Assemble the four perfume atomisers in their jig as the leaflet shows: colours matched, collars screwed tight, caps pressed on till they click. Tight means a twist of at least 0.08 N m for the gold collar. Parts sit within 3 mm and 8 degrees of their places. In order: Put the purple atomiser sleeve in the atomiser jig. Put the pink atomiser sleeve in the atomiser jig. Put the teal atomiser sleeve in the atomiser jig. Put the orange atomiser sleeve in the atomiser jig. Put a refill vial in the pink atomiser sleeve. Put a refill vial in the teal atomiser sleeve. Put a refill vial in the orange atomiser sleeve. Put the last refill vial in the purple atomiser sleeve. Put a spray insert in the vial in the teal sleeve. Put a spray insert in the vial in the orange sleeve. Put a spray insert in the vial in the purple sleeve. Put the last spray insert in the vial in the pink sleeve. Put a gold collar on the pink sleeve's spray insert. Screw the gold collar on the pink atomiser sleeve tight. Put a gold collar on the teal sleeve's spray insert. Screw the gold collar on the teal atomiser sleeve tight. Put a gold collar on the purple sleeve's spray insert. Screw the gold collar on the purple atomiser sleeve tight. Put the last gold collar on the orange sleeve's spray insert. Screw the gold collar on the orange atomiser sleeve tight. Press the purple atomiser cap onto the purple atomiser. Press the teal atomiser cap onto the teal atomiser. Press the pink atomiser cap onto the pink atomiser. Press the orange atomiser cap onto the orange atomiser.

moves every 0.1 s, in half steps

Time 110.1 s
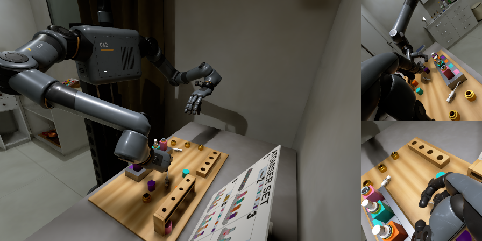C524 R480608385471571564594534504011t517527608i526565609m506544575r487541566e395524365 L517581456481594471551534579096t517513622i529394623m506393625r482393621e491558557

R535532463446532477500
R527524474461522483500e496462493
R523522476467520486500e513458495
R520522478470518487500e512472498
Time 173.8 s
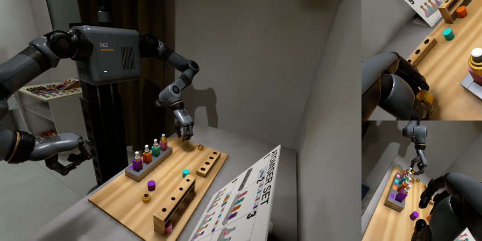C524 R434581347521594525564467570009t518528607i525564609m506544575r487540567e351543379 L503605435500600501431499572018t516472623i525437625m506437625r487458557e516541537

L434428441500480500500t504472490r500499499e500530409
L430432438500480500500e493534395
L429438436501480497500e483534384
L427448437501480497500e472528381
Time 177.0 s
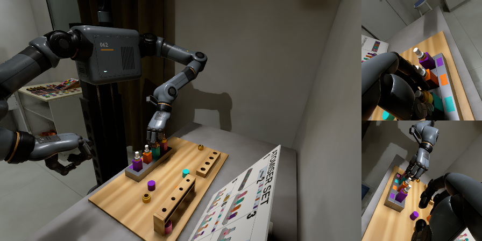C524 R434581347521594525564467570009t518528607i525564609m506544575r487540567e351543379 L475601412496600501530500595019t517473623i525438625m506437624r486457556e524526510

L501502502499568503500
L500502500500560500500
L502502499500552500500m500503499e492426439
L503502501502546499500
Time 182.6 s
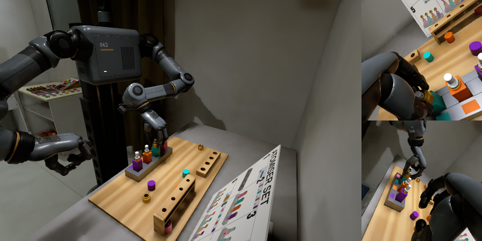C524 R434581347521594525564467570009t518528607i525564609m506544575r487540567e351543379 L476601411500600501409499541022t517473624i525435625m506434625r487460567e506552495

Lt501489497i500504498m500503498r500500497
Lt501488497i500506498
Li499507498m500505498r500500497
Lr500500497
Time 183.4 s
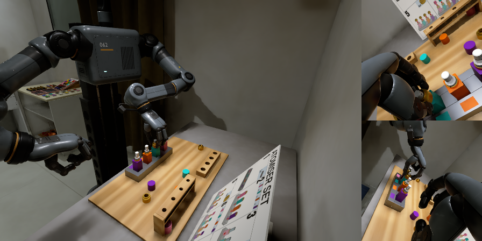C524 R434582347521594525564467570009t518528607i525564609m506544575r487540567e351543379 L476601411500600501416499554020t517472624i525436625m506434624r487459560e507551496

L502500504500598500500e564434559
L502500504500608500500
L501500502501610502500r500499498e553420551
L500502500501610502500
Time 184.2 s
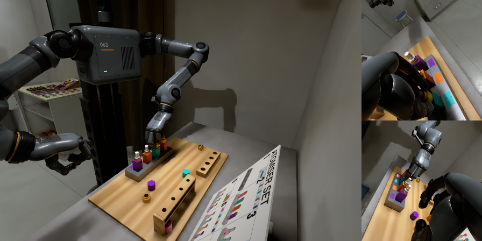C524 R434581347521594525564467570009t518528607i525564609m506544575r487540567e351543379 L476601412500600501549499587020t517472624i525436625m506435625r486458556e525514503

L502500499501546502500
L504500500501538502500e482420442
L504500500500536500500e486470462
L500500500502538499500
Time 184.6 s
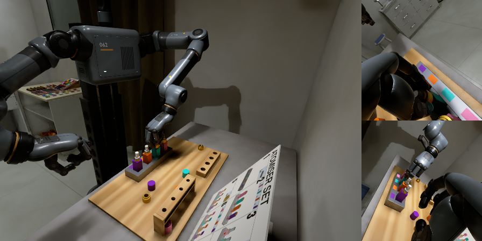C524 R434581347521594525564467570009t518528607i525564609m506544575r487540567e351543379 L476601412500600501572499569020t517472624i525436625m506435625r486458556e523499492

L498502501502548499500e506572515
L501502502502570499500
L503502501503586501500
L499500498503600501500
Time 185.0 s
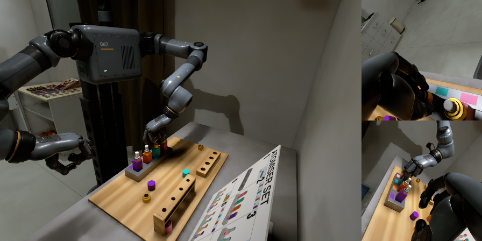C524 R434581347521595525564467570009t518528607i525564609m506544575r487540567e351543379 L477601412500600501598500521020t517472624i525436625m506435625r486458556e522513491

L499500498503606501500
L499500498503610501500e449522414
L500500500502610499500
L500502500502610499500e438504420
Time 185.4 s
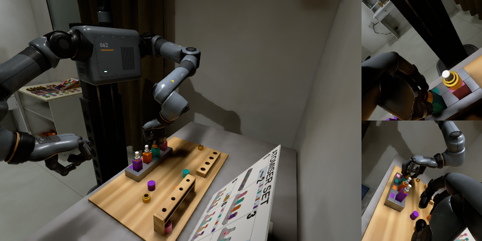C524 R434582347521594525564467570009t518528607i525564609m506544575r487540567e351543379 L477601412499600501587501450020t517472624i525436625m506435625r486458556e512519475

L500502500502610499500e438490427
L500500500501610497500
L500500500501602497500t501492498i500504499m500503499e456490458
L500500500501564497500t500497500i500501500m500501500
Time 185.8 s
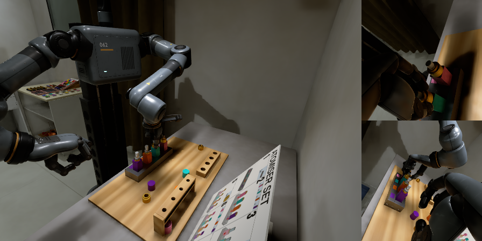C524 R434582347521594525564467570009t518528607i525564609m506544575r487540567e351543379 L477601412498600501525501403020t517472624i525436625m506435625r486458556e500517463

Lt500501500i500499500m500499500
L503500501501504497500t500501500i500499500m500499500
Lt500502500i500498500m500498500
Lt500502500i500498500m500497500
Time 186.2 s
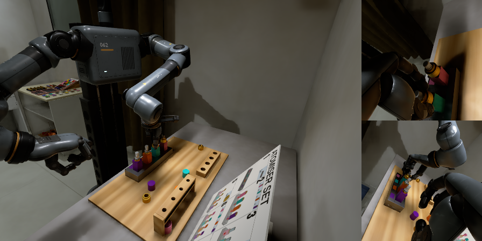C524 R434581347521594525564467570009t518528607i525564609m506544575r487540567e351543379 L477601412500600501515502401025t517474624i525433625m506433625r486458556e499517461

Lt500505500i501494500m500494500r500501502
Lm500496500r500501505
Lt500503500r500501505
Lr500501506
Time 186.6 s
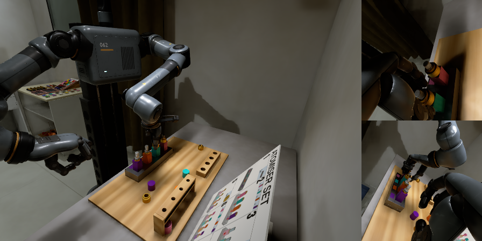C524 R434581347521594525564467570009t518528607i525564609m506544575r487540567e351543379 L477601412500600502515502401034t517479624i526428625m506428625r487459561e499517461

L500500500500492500500r500501505
L498496501500454500500r500501504
L501492502500414500500r500500503e535502531
L504492503500394500500e550496550
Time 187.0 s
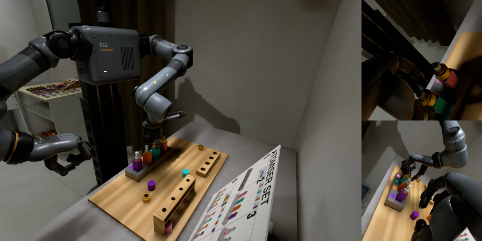C524 R434582347521594525564467570009t518528607i525564609m506544575r487540567e351543379 L477600412500600502555501416034t517479624i526428625m506428625r487460566e503518465

L503492501498390501500e559496562
L501494502498388501500e562494573
L501496502498390501500
L499498503498390501500e553482581
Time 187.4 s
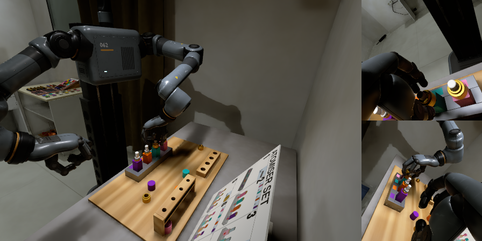C524 R434581347521594525564467570009t518528607i525564609m506544575r487540567e351543379 L477599412501600501599499484034t517479624i526428625m506428625r487460567e516516480

L499500503498392501500
L500500500498398501500e535454568
L500500500498406501500e520432537
L497498499498424501500e505422509
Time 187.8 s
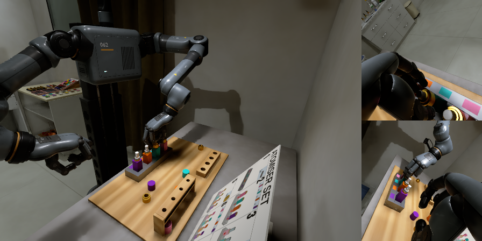C524 R434581347521594525564467570009t518528607i525564609m506544575r487540567e351543379 L477600412501600503583498555034t517479624i526428625m506428625r487460567e523506492

L497498499496448502500
L500498500496464502500
L501500502498470501500
L497500504500472500500
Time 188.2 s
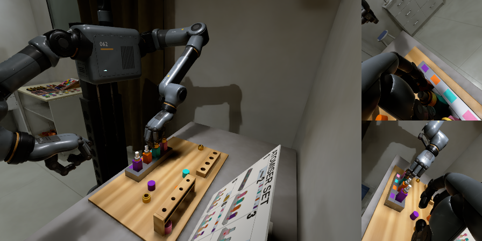C524 R434581347521594525564467570009t518528607i525564609m506544575r487540567e351543379 L477599412500600502565498576034t517479624i526428625m506428625r487460567e521493490

L493500504501472502500
L499500503498470501500
L503500501498458501500e517592561
L502500499500434500500
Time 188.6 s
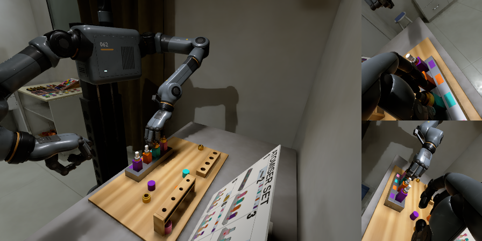C524 R434582347521594525564467570009t518528607i525564609m506544575r487540567e351543379 L476600412499600503540498592034t517479624i526428625m506428625r487460567e525507501

L499500498499414498500
L502498499496402497500e481606528
L499500498497394499500
L498502496497392499500e463584465
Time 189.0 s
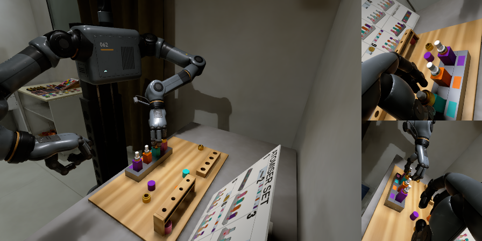C524 R434581347521594525564467570009t518528607i525564609m506544575r487540567e351543379 L476599412499600502466498594034t517479624i526428625m506428625r487460567e522531507

L498506496499392498500
L499508498501392497500e441574434
L497508499502400499500t500496500i500504500m500503500e437564434
L496506500501438497500t500494500i499506500m500506500
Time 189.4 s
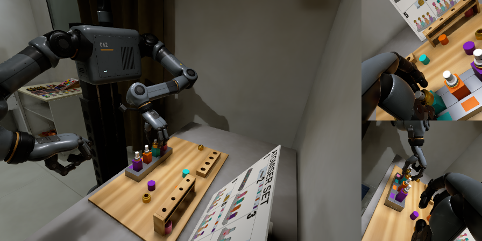C524 R434582347521594525564467570009t518528607i525564609m506544575r487540567e351543379 L476601411499600501411499545031t517477624i526430625m506430625r487460567e510547496

L496504502501478497500t500494500i499506500
Lt500495500i499506500m500506500
Lt500495500i499506500m500506500
Lt500498499i500502499m500501499
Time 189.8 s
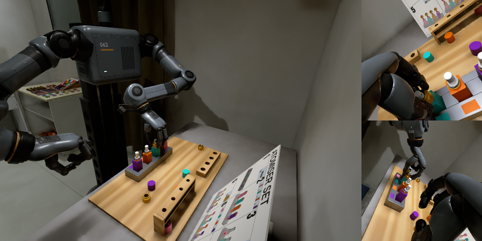C524 R434581347521594525564467570009t518528607i525564609m506544575r487540567e351543379 L476601412500600501409500541021t517474624i525436626m506436626r487460567e508549494

Lt500494498i500503498m500502498r500500499
Lt501489497i500504498m500503498r500500497
Lt501488497i500505499m500505498
Lr500500497
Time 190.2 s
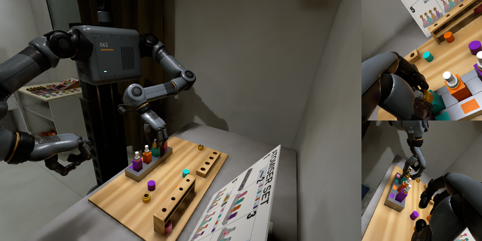C524 R434581347521594525564467570009t518528607i525564609m506544575r487540567e351543379 L476601412500600501409500541020t517472623i525435625m506435624r487460564e508549494

Li500506499r500500497
Lt501490498r500500497
Lr500500497
L500500500500508500500
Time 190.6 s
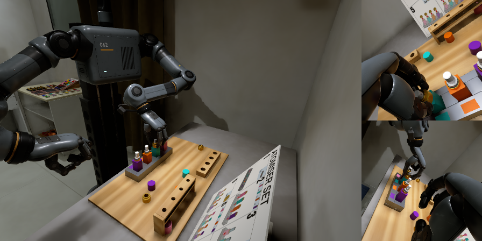C524 R434581347521594525564467570009t518528607i525564609m506544575r487540567e351543379 L476601411500600501409500542020t517472624i525435625m506435624r487460560e508549494

L500500500501546502500r500499497
L500500500501586502500e555444550
L502502504500604500500
L502500504500608500500r500499498e551424556
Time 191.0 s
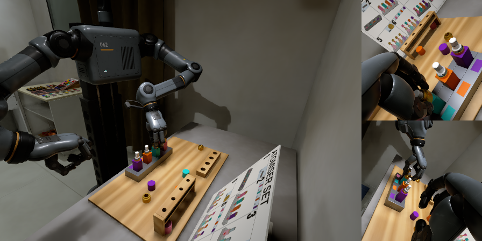C524 R434581347521594525564467570009t518528607i525564609m506544575r487540567e351543379 L476601412500600502452499587020t517472624i525435625m506435624r487459558e517539502

L501500502501610502500
L500502500501608502500e534412520
L501502502499604503500
L499500503500598504500
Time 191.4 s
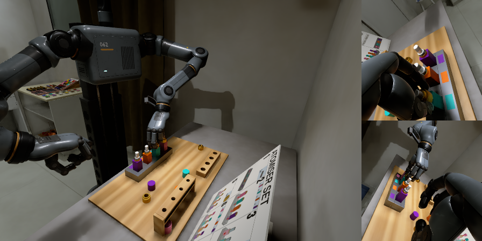C524 R434581347521594525564467570009t518528607i525564609m506544575r487540567e351543379 L476602412500600502529498596020t517472624i525436625m506435624r487458556e525520506

L500500500499576503500
L503500496500548500500
L499500498501534502500
L496500500501530502500e454396411
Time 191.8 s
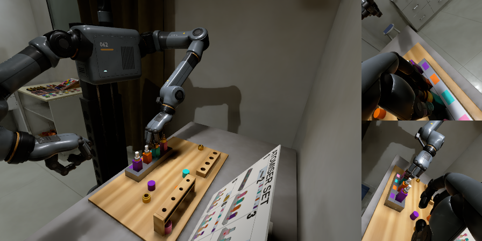C524 R434581347521594525564467570009t518528607i525564609m506544575r487540567e351543379 L476601412499600501562499579020t517472624i525436625m506435624r486458556e523498493

L495502498501528502500e409372374
L505500497499526498500e389390376
L508498498501528497500
L502500499502534499500e442480447
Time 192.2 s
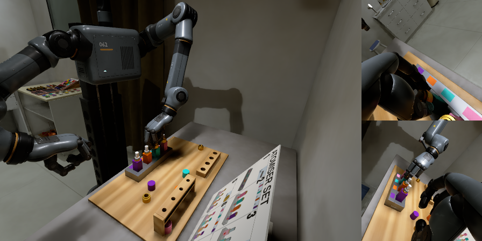C524 R433582347521594525564467570009t518528607i525564609m506544575r487540567e351543379 L477601411500600501577499564020t517472624i525436625m506435624r486458556e503477470

L501500502501544502500t500491498i500504499m500503499r500499500e480510477
L502500504501554502500i500505498m500504499e505528493
L502500504502558499500t500490497e507532492
L500502500502572499500e494536481
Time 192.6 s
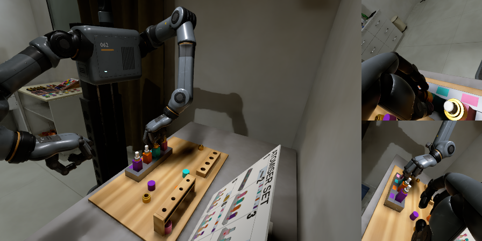C524 R434581347521594525564467570009t518528607i525564609m506544575r487540567e351543379 L477601411500600500594500533020t517472624i525436624m506435625r486457556e501481466

L497502499500592500500e485550467
L497500499501604502500e485564467
L499500498503608501500e486572474
L502502499502608499500e481574474
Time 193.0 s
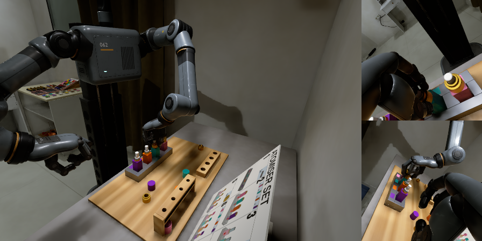C524 R434582347521594525564467570009t518528607i525564609m506544575r487540567e351543379 L477601411500600500592500460020t517472623i525435624m506435625r486457556e498493460

L502502499500608500500t500491498e479568477
L501500497500580500500t500496499i500503499m500502499e484548484
L499500498500536500500t500501500i500499500m500499500
L499500498e502510499
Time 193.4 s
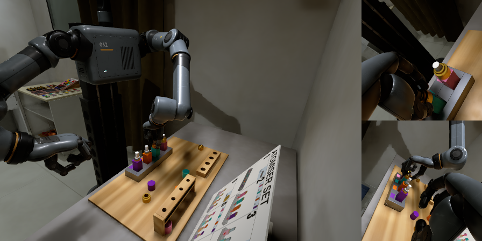C524 R434582347521594525564467570009t518528607i525564609m506544575r487540567e351543379 L477601411500600501555501417022t517473623i525434624m506434625r486457556e495503457

Lt500501500i500498500m500498500e503506501
Lt500502500i500498500m500498500
Lt500503500i500497500m500496500
L498500501t500505500i500495500m500495500r500502504
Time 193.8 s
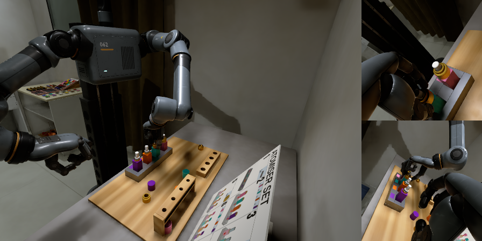C524 R434581347521594525564467570009t518528607i525564609m506544575r487540567e351543379 L477601411500600500556501417028t517475623i525432624m506431625r486457556e495504457

Lr500501505
Lt500502500r500501505
Lr500501505
L500498500500472500500r500501505
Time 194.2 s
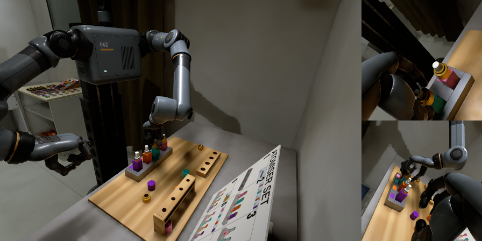C524 R434581347521594525564467570009t518528607i525564609m506544575r487540567e351543379 L477601411500600500558500418034t517478623i526428624m506428625r487459563e495503457

L498494501500428500500r500501504
L499492503500400500500
L502492504498392501500
L502492504498390501500
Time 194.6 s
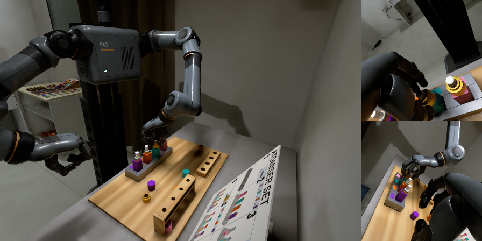C524 R434581347521594525564467570009t518528607i525564609m506544575r487540567e351543379 L477600411501600501598500479034t517478623i526428624m506428625r487460566e508500468

L498494501498390501500e556472574
L497498499498392501500
L498500501498392501500
L499500503498392501500
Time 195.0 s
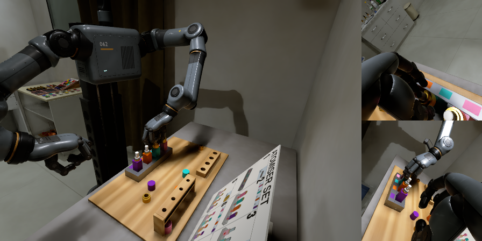C524 R434581347521594525564467570009t518528607i525564609m506544575r487540567e351543379 L477600411500600502582499557034t517478623i526428624m506428625r487460566e518494483

L501498502498392501500
L498498501498392501500
L497500499497392499500
L497500499499390498500
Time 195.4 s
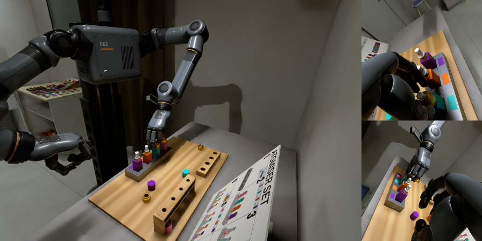C524 R434581347521594525564467570009t518528607i525564609m506544575r487540567e351543379 L477599411499600501513499599034t517478623i526428624m506428625r487460566e520490488

L498500501499390498500
L498502501499392498500e485528460
L498506501499394498500e475536445
L498508501501392497500
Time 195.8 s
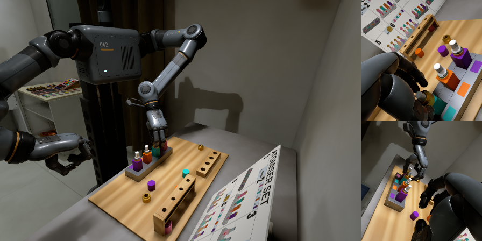C524 R434581347521594525564467570009t518528607i525564609m506544575r487540567e351543379 L477600412499600501437499578034t517478623i526428624m506428625r487460566e517496480

L497508499501392497500m500501500e462554439
L496508502501420497500t500495500i500504500m500505500e470540453
L496504502501464497500
Li500504500m500505500
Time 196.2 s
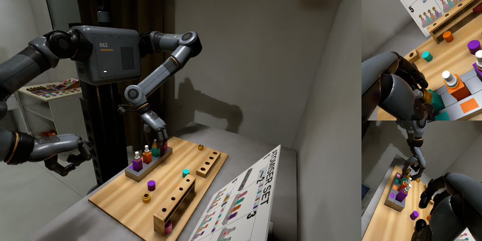C524 R434582347521594525564467570009t518528607i525564609m506544575r487540567e351543379 L476601412500600501409500541026t517474623i525431624m506432625r487460566e511504472

Lt500496500i500504500m500505500
L500500500500500500500i500504500m500506500
Lt500501500i500504500m500501499
Li500505500
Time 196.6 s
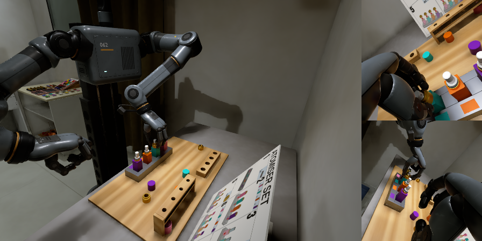C524 R434581347521594525564467570009t518528607i525564609m506544575r487540567e351543379 L477601412500600501409500541022t517474624i525435625m506435625r487460566e511504471

Lt500497499i500501500m500503499
Lt500491498i500501499m500505499r500500499
Lt501490498m500505499r500500497
Li500502499
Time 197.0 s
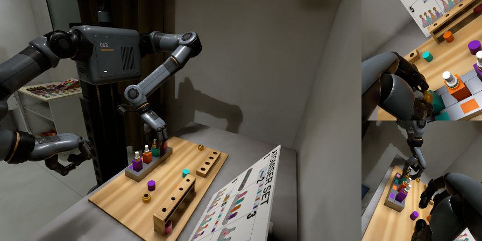C524 R434581347521594525564467570009t518528607i525564609m506544575r487540567e351543379 L477601412500600501409500541021t517473623i525435624m506435625r487460564e511504471

Lr500500497
Li500503499m500505498r500500497
hold
Lm500506498r500500497
L500500500500526500500t500493499m500505499
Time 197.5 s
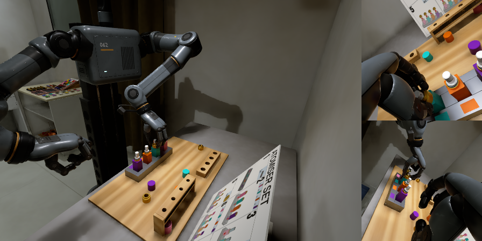C524 R434581347521594525564467570009t518528607i525564609m506544575r487540567e351543379 L477601412500600501409500541021t517473623i525435624m506436625r487460561e511504471

L502500499500568500500t500494499i500502500r500499497e522470531
L503500501500594500500e529456546
L502500504500602500500r500499499
L502500504501604502500r500499500e527466554
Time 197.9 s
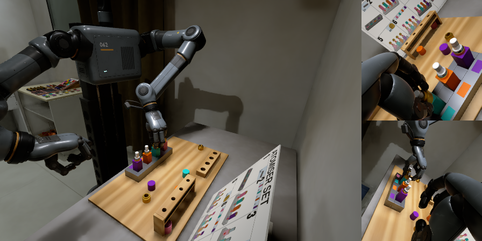C524 R434581347521594525564467570009t518528607i525564609m506544575r487540567e351543379 L477601411501600501449499586021t517473624i525435624m506436625r487459558e516496480

L501502502501604502500
L500500500499604503500e518484541
L501500502499604503500t500494499m500504498
L503502501500602500500r500500501
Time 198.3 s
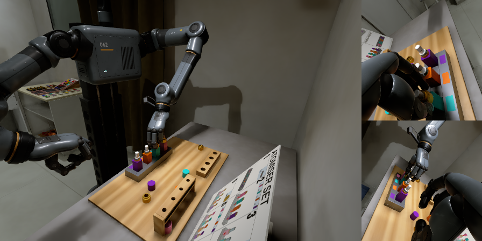C524 R434581347521594525564467570009t518528607i525564609m506544575r487540567e351543379 L476601411500600501525499597021t517473624i525435624m506436625r487458558e520492488

L503502501501602502500
L502500499501602502500t500494499i500501500
L502500499501602502500
L502500499501604502500
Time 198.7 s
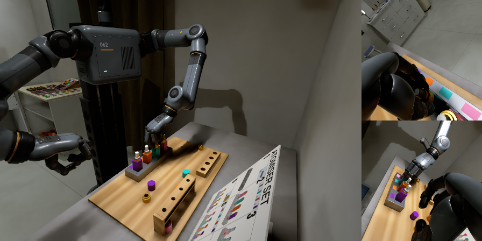C524 R434581347521594525564467570009t518528607i525564609m506544575r487540567e351543379 L477601411500600500585500552020t518473624i525434625m506438624r487458559e519496484

L500500500502604499500
L500500500502592499500t498495499i500505499m500501500
L499500498503576501500
L500500500502568499500
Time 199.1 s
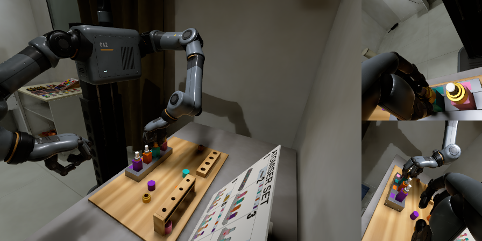C524 R434582347521594525564467570009t518528607i525564609m506544575r487540567e351543379 L477601411500600500599501485019t516472624i525433625m506439624r487458559e511501471

L501500502502564499500
L500500500500562500500t501496499
L499500498500564500500
L500500500502564499500e464524467
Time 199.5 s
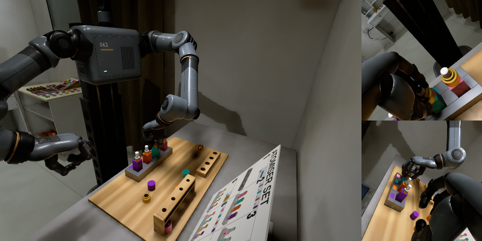C524 R434581347521594525564467570009t518528607i525564609m506544575r487540567e351543379 L477602411499600500580501440019t516472624i525433625m506439624r487458559e503504463

L500498500502564499500e471530475
L500500500499546498500
L500500500499520498500
hold
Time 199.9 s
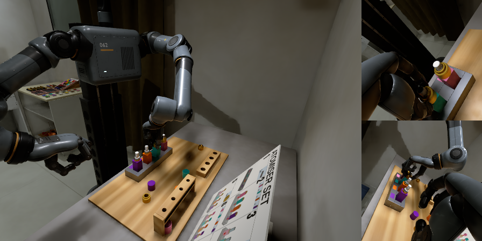C524 R434581347521594525564467570009t518528607i525564609m506544575r487540567e351543379 L477601411500600500556500417019t517472623i525433625m506439624r487458559e498508459

hold
Lt501495499m500501500
L501500502500502500500t501490498i499508498m500503499
L500500500500514500500t502486496i499510497m500505498r500500499
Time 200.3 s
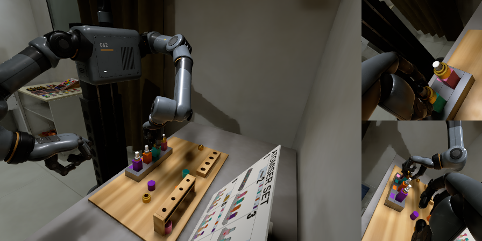C524 R434581347521594525564467570009t518528607i525564609m506544575r487540567e351543379 L477601411500600500554500416018t517472623i525434625m506441623r487458559e498508459

L500500500500526500500
L500500500500532500500t502485496i499511497m500504499r500499498
L500500500502530499500t501486496i499512496
L501500502502518499500
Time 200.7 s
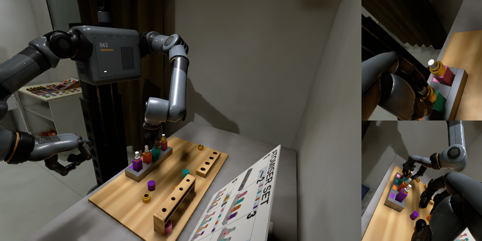C524 R434581347521594525564467570009t518528607i525564609m506544575r487540567e351543379 L476601411500600501536501407015t517470623i525433625m506445622r486457557e494508457

Lt500486496
L503500501
hold
Ri500501501
Rt499498504i500505506m500500504
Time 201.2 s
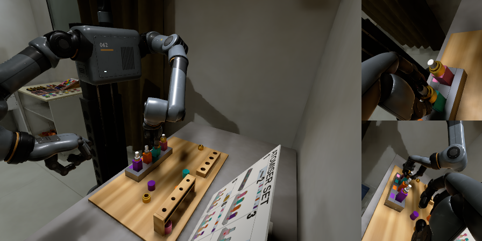C524 R434581347521594525564467570009t518528607i526564609m506544575r487540567e351543379 L476601411500600501535501406014t516470623i525434625m506445622r486457557e494508456

Rt499487513i501517514m500502520
Rt499472516i503532515m500523541
Rt500466510i503532508m500555543
Rt501472502i502523499m500554527
